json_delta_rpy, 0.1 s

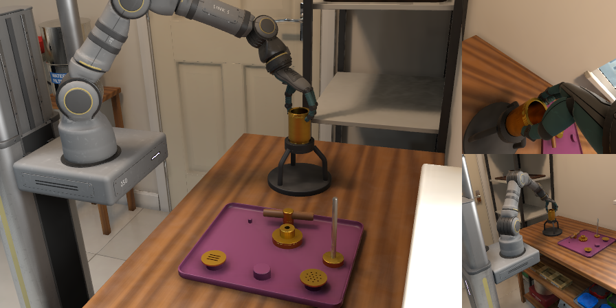R 548 196 186, -1 1 -100, 92 -39 -1, 48, tips 13 9 105, 18 69 105, 3 69 105. Base. Camera 856 -967 636, -36 84 -42, 93 37 -5

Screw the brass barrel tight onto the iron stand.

{"arm": {"position": {"x": 0.4, "y": -0.1, "z": 0.0}, "rotation": {"roll": 0.2, "pitch": 0.1, "yaw": -10.6}, "grip": 0.41}}
